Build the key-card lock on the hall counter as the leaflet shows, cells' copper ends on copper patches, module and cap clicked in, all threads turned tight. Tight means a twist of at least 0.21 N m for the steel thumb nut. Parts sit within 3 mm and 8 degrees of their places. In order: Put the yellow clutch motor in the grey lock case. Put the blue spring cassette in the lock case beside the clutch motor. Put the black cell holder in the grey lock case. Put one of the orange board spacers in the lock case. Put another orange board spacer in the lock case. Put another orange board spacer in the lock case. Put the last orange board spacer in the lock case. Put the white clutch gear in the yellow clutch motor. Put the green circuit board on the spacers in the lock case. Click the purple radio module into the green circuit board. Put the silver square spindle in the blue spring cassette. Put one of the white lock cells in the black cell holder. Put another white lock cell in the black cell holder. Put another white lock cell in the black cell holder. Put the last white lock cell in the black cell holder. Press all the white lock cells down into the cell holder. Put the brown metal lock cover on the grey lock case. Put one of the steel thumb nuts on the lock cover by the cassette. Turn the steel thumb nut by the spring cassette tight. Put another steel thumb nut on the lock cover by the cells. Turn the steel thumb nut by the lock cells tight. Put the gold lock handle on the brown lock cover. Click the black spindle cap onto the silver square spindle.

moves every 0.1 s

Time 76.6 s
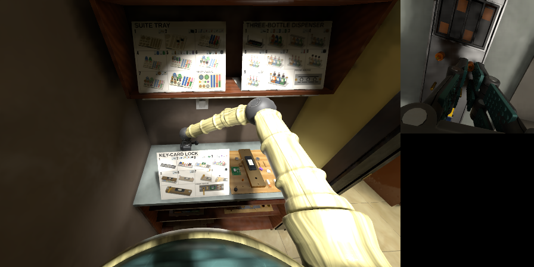C541 R477701418500600500506500400011e561571370

R500505500
R500503500e502505500
R500502500
R500503499
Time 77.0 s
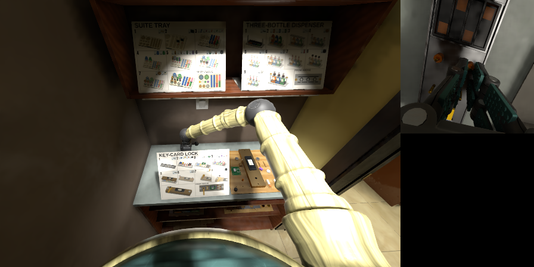C541 R477703418500600500505500400011e561573370

hold
hold
R500500500500500500510
R500500500500500500506
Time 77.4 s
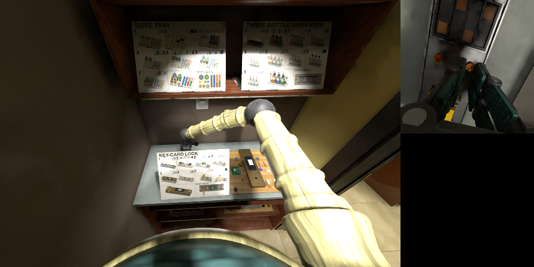C541 R477703418500600500506500400021e561574370

hold
hold
hold
hold
R501486500
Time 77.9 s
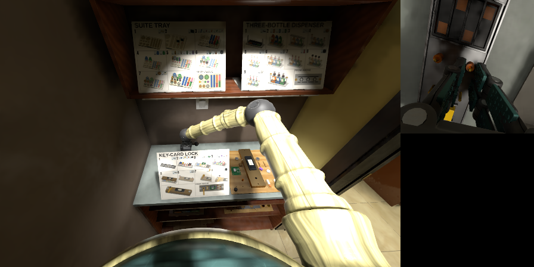C541 R477703418500600500506500400017e561574370

R504472500
R517465502e521474497
R532469502499499500509e533477495
R546480505499498500500e540485494
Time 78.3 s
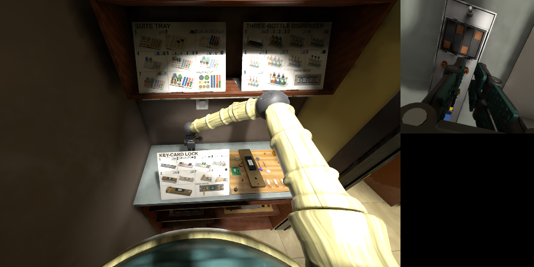C541 R487689419500600500507500400022e569564369

R554491506e544490492
R556497506500498500500e545496491
R555496507500498500500e542496490
R555496506500498499500e540497489
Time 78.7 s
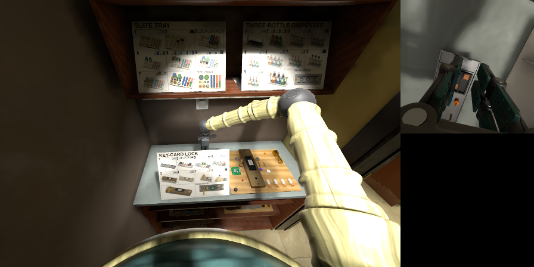C541 R511687422500600501509501400026e589560365

R555496506500498499500
R555498506499498500500
R555497506499498500500e538499485
R555496506e539500483
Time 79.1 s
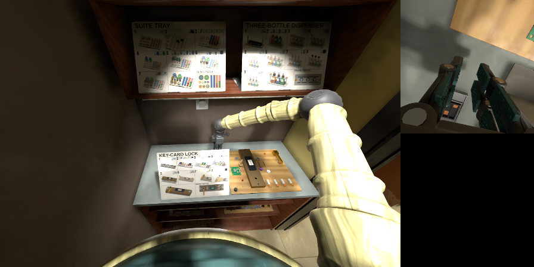C541 R535686424500600500513500401026e606559358

R555496505500498500500e536499483
R554495501500498500500e534496482
R553495494500498499500e537495478
R546495479500497499500e538495476
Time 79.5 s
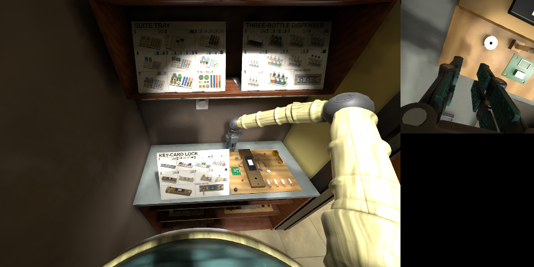C541 R558684423500600500516500401026e622558350

R537495465500497500500
R524495454500498500500
R512495448500498499500e528487475
R503496444499498499500e526490476
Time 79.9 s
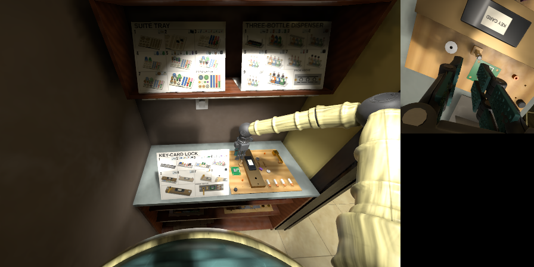C541 R568682403500600501519501402026e637553338

R500497444499498500500e522491478
R499499445499498500500e519492480
R500504446e517497482
R500519454499499500500e512507490
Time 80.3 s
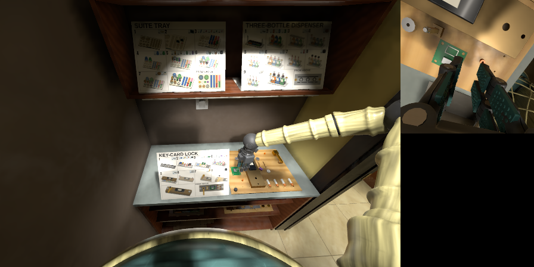C541 R568683380500600501522501402026e646550329

R499532466e503515501
R499535481499499500500e495517509
R499529493e495515509
R499516499
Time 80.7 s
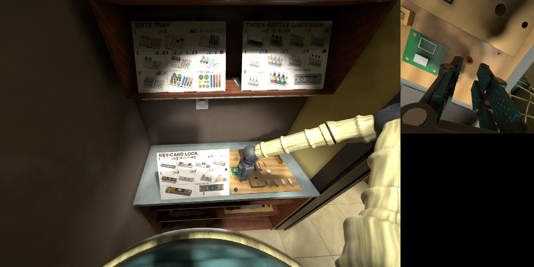C541 R568697372500600500523500403026e646556330

hold
hold
hold
R500507500
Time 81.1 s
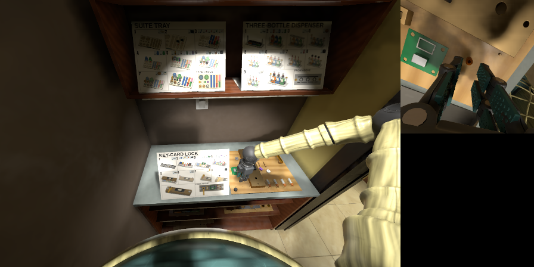C541 R568697373500600500523500403026e646557331

R500514499
R499516499
R499513500
R499507499
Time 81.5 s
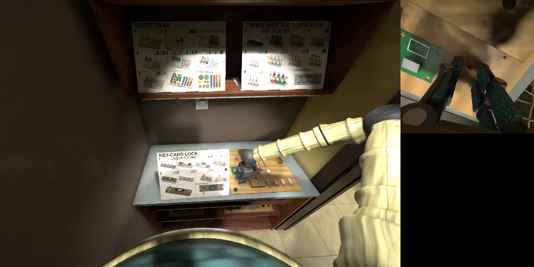C541 R568703372500600500523500403026e644560334

hold
R500499500
hold
R500500500500500500480
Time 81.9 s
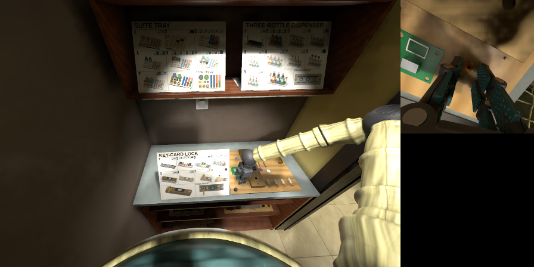C541 R568703372500600500523500403025e644560334

R499500500
hold
hold
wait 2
R500487500e505495494
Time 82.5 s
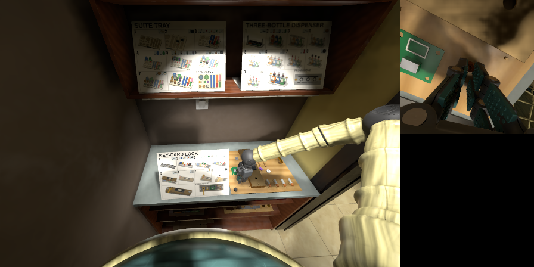C541 R568704372500600500523500403011e644560334

R499473501e509487489
R498462508500498500500e507480489
R496459517500495499500e501478494
R493469531500491499500e492485504
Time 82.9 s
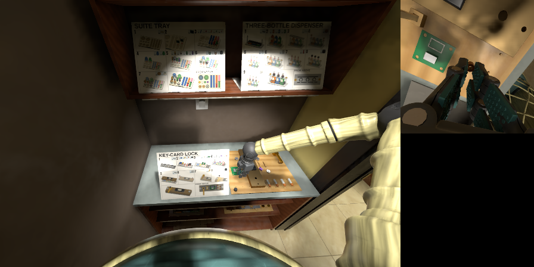C541 R568691375500600500525500403011e646553330

R491482544500488500500e482492515
R490494550499486500500e476500522
R489499552500486500500e477506522
R489502551501486500500e475510523
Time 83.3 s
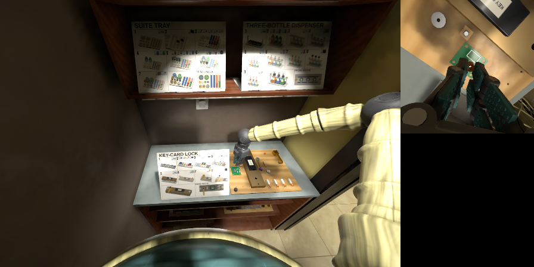C541 R563685396500600499545499411011e637552338

R488502550501485500500e475511522
R483502548501484500500e473514523
R476502545501484500500e469514524
R467502537501483500500e466512524
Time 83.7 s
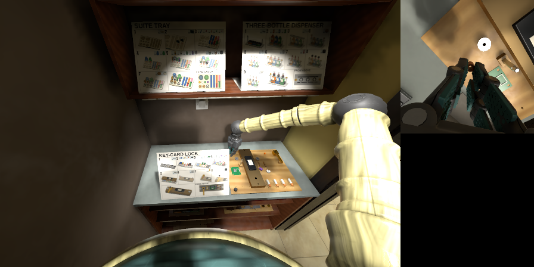C541 R556685417500600499564499423011e625558348

R459503528501482500500e464511523
R453502518501483500500e464510521
R449502509501484500500e465507518
R447502503501485500500e464505517
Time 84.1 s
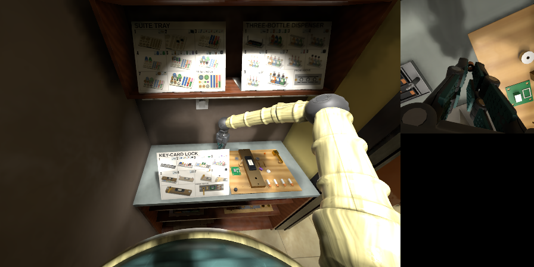C541 R536686426500600499582499443011e609562357

R448502499501486500500e466506515
R448501499501486500500e465506514
R448502498500486500500e464507513
R448502498500486500500e463507512
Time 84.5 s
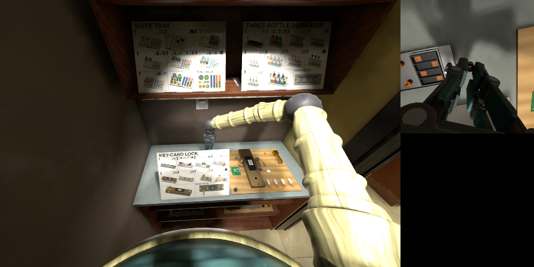C541 R514687426501600500592499461011e593565364

R447502499500486500500e462510511
R448502499500486500500e462508509
R448502499500486501500e460510509
R448501499501486501500e461509507
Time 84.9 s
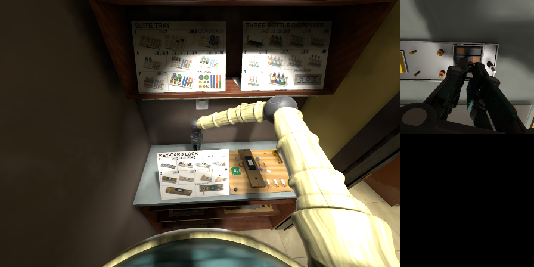C541 R491688426501600499598499482011e576569368

R448502499501486500500e459512506
R450507499500486500500e460516504
R456513499500488500500
R472518499501493500500
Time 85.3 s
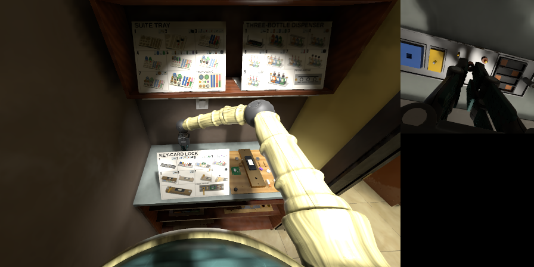C541 R470691425501600499600499502011e558575370

R488519500501497501500
R498513500
hold
R500500500
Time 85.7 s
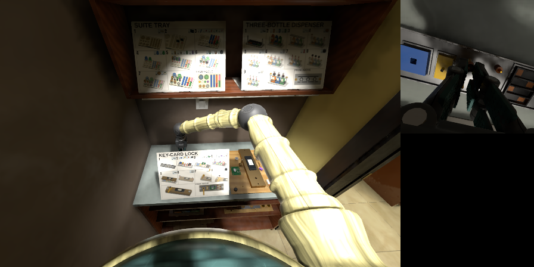C541 R466697425500600500600500505011e554579370

hold
hold
R501501500
R501503500
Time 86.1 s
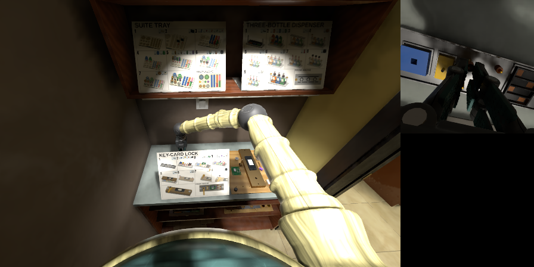C541 R466697425500600500600500505011e554579370

R500504500
R500505500
R500505500e501507500
R500505500
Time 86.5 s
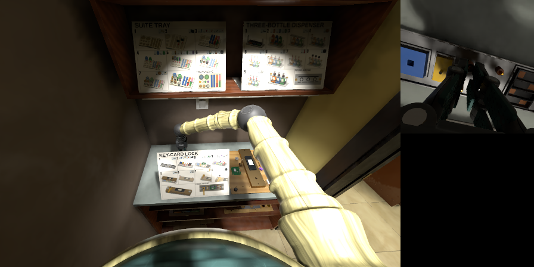C541 R466699425500600500600500505011e554581370

R500505500
R500505500
R500505499
R500505499
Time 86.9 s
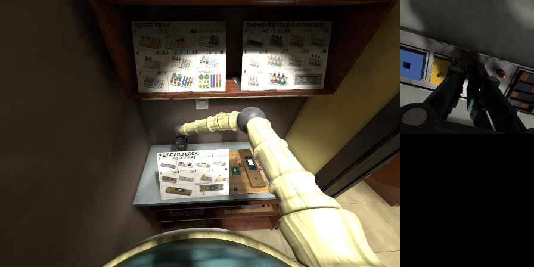C541 R467701426500600500600500505011e554583370

R500505500
R500504500
R500503499
R500502500
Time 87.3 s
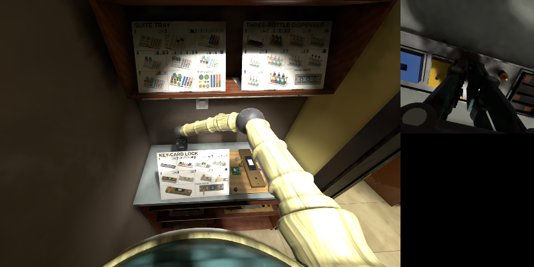C541 R466703425500600500600500505011e553584370

hold
hold
R500500500500500500510
R500500500500500500506
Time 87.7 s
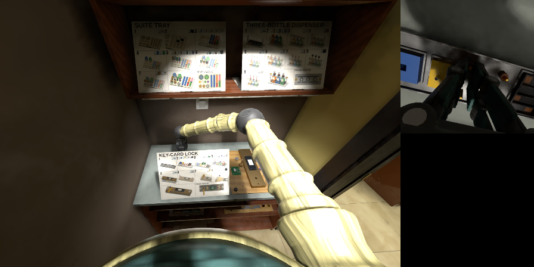C541 R466703426500600500600500505012e553584370

hold
hold
hold
hold
R500486499
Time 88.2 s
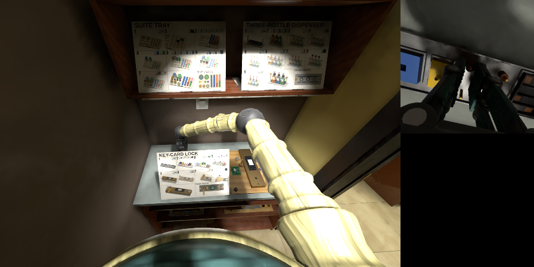C541 R466703425500600500600500505017e553584370

R503473499
R515465500e521475500
R529467500500500500509e532475499
R543479501e541481497
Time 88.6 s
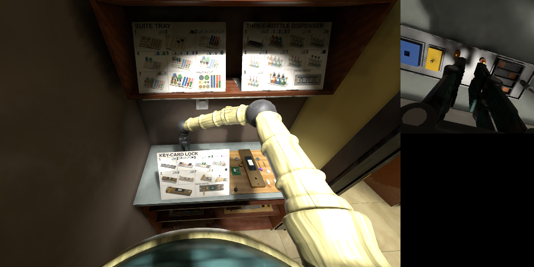C541 R475689426500600501600500505023e562574370

R552493501e543489496
R556500501e545493494
R554500501e542495493
R554500501e542495491
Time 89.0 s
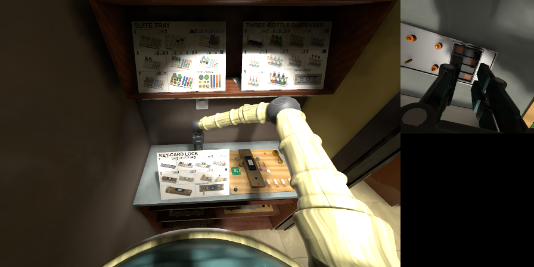C541 R499689426500600500600500505026e581569367

R553500500e540495490
R554500501e539496489
R554501501e539497487
R554501501e538498486
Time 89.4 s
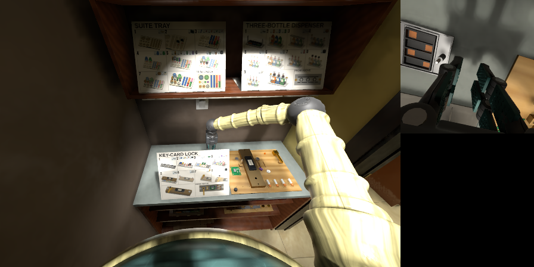C541 R523689427500600500600500505026e599568362

R554501500e537498485
R554500500e536498484
R554500501e534501484
R554500501e533501483
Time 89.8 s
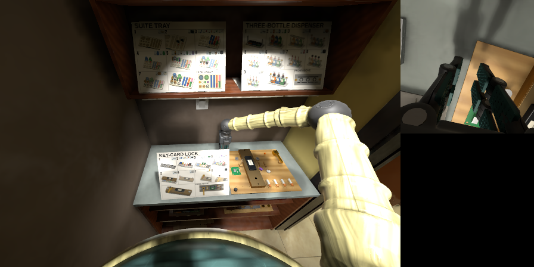C541 R547690427500600500600500505026e615567355

R554500501e533500481
R553500501e531501481
R554500501e528501482
R553500501e527501481
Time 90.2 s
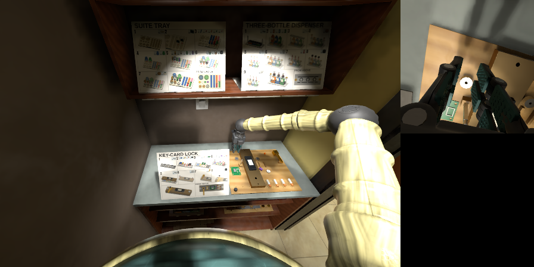C541 R570690428500600500600500505026e629567347

R553500500e526502481
R554501500e525504481
R554500501e522505483
R554501501e521504482
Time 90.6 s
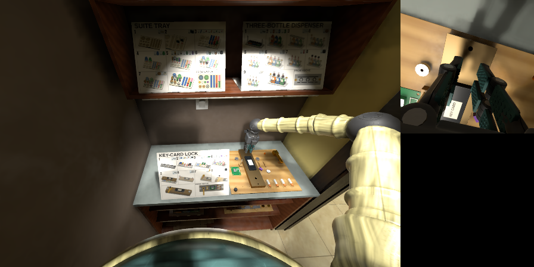C541 R594690428500600500600500505026e640569338

R553500500e519505484
R553500500e519505482
R553500501e516504484
R552501501e514506486
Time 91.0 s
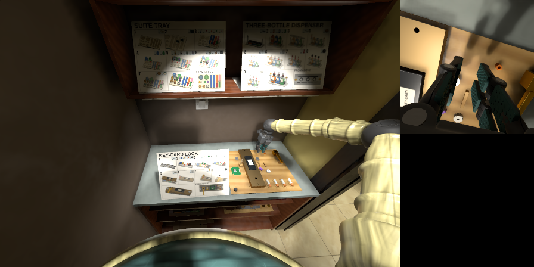C541 R618690429500600500600500505026e648571331

R549503501e512508488
R534511500
R517517500
R505512500
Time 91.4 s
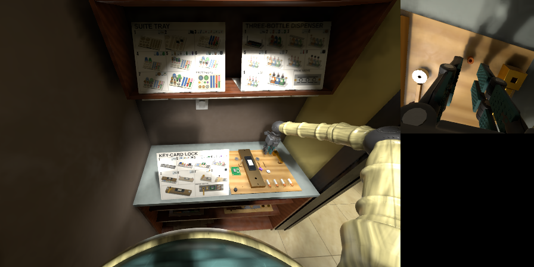C541 R631696429499600500600501505026e651576328

R500504500
hold
hold
hold
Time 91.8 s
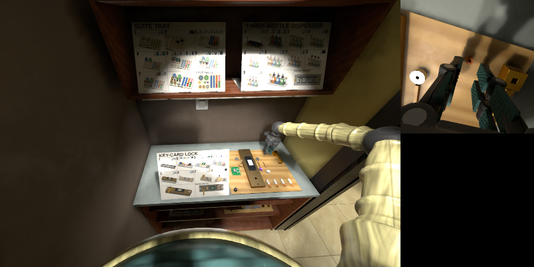C541 R631697429500600500600500505026e651576328

hold
R499499500
R498499500
hold
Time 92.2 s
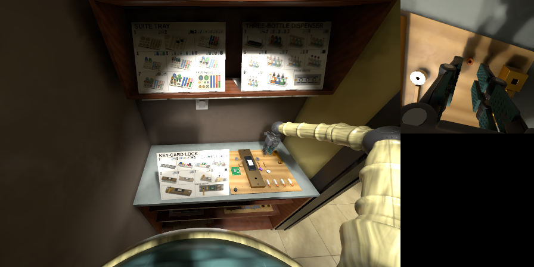C541 R631697429500600500600500505026e651576328

hold
hold
R499506499
R499513499
R499516500
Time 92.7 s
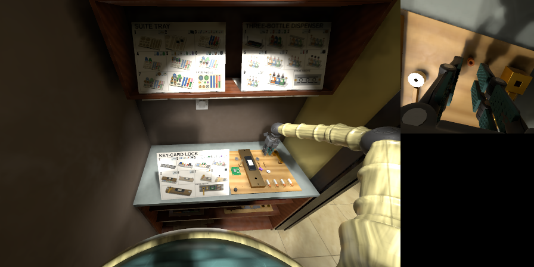C541 R631700429500600500600500505026e650577329

R499513501
R499507499
R499501499
hold
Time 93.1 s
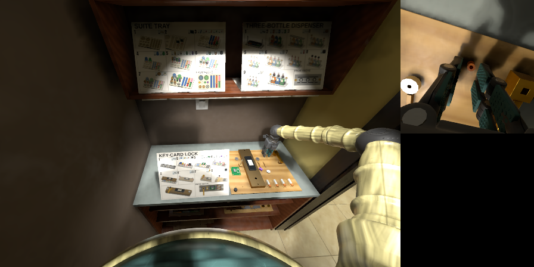C541 R630703429500600500600500505026e649579330

hold
R499499500500500500480
hold
hold
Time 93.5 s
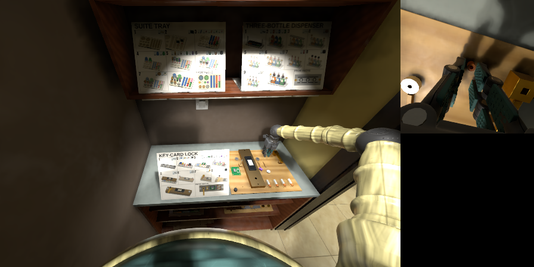C541 R630703429500600500600500505011e649579330

hold
hold
hold
R497486500
R492473499e506486493
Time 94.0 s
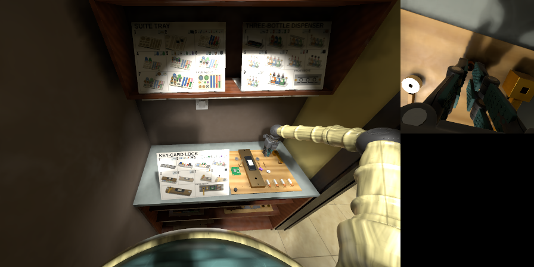C541 R630701429500600500600500505011e649578329

R477469497e504483495
R461475496e498484501
R451484496e492487508
R447495495e488493512
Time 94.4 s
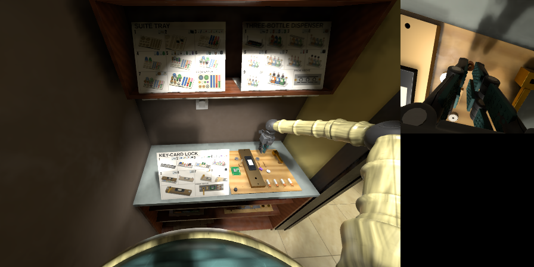C541 R616691427500600500600500505011e649571330

R445497496e485492514
R445498495e483494516
R445497494e482496517
R446498494e481497517
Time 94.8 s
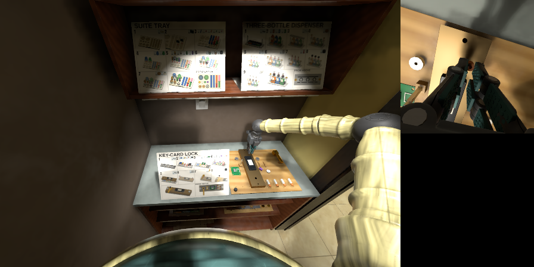C541 R592690425500600500600500505011e642568336

R446498495e479497518
R445498495e476495519
R445498495e475496519
R446497495e474498519
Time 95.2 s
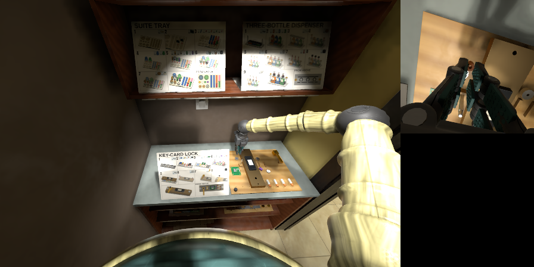C541 R568689423500600500600500505011e632566344

R445497495e472498519
R445498495e470498519
R445498495e468498519
R445497495e469498517
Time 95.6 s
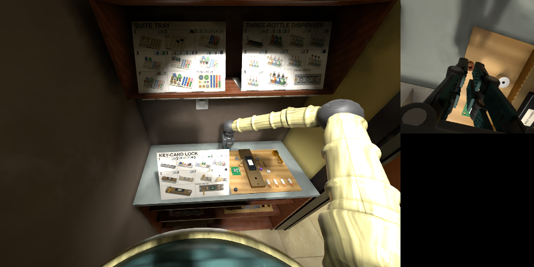C541 R545688421500600500600500505011e619565353

R445498494e467500517
R445498495e465501517
R445498495e463499516
R446498495e462499515
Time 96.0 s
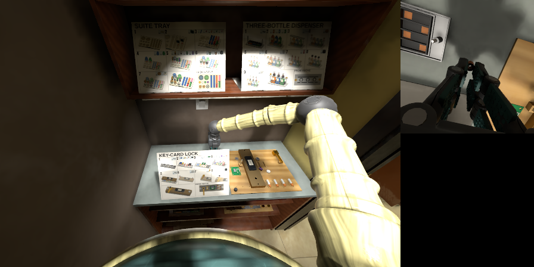C541 R521687419500600500600500505011e603565360

R446498495e463501513
R447498495e461504513
R447498495e462505511
R446497495e460504510
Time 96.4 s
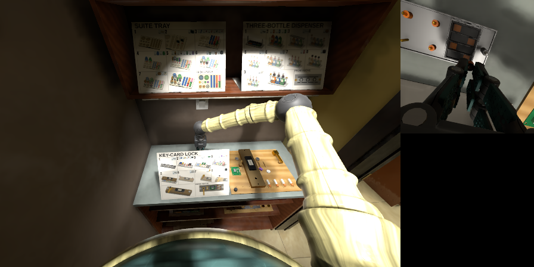C541 R500687417500600500600500505011e586566366

R446498495e458504509
R446499495e456505508
R450508495e459511506
R458518496e461517505
